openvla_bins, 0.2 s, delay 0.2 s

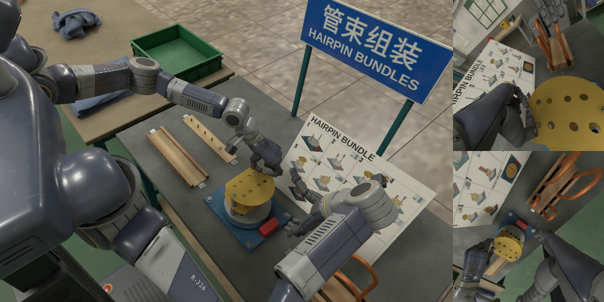R 156 111 752, -62 -35 70, 13 83 54, 96, tips 15 -36 106, 21 130 107, 4 131 108, -12 130 105, -30 124 85. L 125 72 982, 0 65 76, -91 -31 26, 9, tips 18 -29 106, 19 -63 107, 7 -44 65, -10 -42 58, -22 -41 53. Base. Camera 942, 1 -66 -76

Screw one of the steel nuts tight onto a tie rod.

128 128 128 128 128 128 255 128 128 128 128 128 128 128 128 128 128 128 128 128 128 128 127 124 132 128 126 129 26 127 128 128 128 128 128 128 129 130 127 128 130 129 130 130 128 128 128
